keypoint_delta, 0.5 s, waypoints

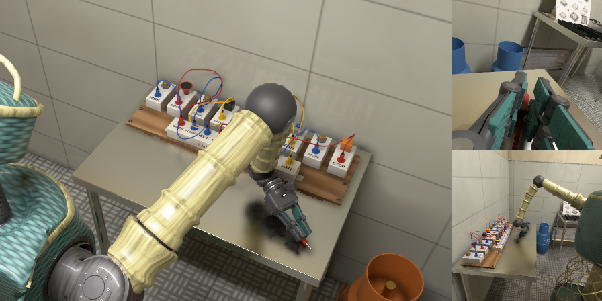R 271 1313 924, 51 33 -80, -84 1 -54, 12. Base. Camera 2198, 3 72 69, 100 -4 0

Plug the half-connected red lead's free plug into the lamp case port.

R465347542465558512484561530 B500500500
